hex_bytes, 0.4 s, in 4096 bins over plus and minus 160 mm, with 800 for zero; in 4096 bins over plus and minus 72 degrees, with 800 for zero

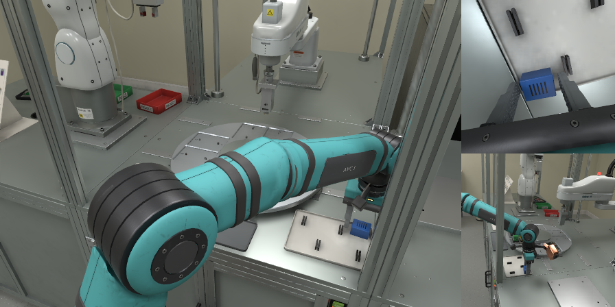R 328 619 625, 0 100 0, -90 0 44, 58. Base. Camera 647, 0 54 84, 100 0 0

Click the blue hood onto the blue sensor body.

8008017C4800801807B55800800800
